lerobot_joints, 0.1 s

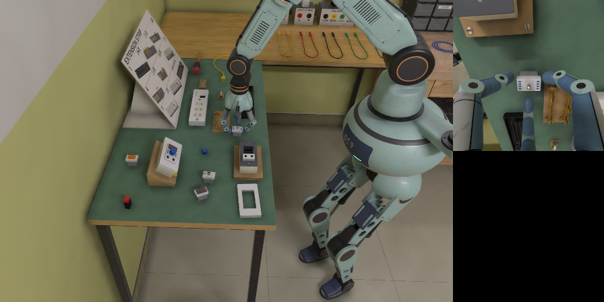R joints 26 37 110 6 27 23, 401 -211 832, -1 0 -100, 58 -82 0, 49, tips 0 -33 147, 28 17 147, -28 16 147. Torso joints 284. Base. Camera 797 735 1628, -26 -70 -66, -94 34 2
{"j1.pos": 26.2, "j2.pos": 37.2, "j3.pos": 109.5, "j4.pos": 6.5, "j5.pos": 27.2, "j6.pos": 22.8, "grip.pos": 35, "thumb_x.pos": 0.0, "thumb_y.pos": -33.0, "thumb_z.pos": 146.6, "index_x.pos": 28.4, "index_y.pos": 16.5, "index_z.pos": 146.7, "middle_x.pos": -28.2, "middle_y.pos": 15.8, "middle_z.pos": 147.2, "t1.pos": 284.4, "forward.pos": 0.0, "left.pos": 0.0, "turn_left.pos": 0.0}

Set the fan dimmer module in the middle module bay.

{"j1.pos": 26.2, "j2.pos": 37.2, "j3.pos": 109.5, "j4.pos": 6.5, "j5.pos": 27.2, "j6.pos": 22.8, "grip.pos": 33, "thumb_x.pos": 0.0, "thumb_y.pos": -33.1, "thumb_z.pos": 146.6, "index_x.pos": 28.3, "index_y.pos": 16.0, "index_z.pos": 146.6, "middle_x.pos": -24.8, "middle_y.pos": 14.2, "middle_z.pos": 148.0, "t1.pos": 284.4, "forward.pos": 0.0, "left.pos": 0.0, "turn_left.pos": 0.0}
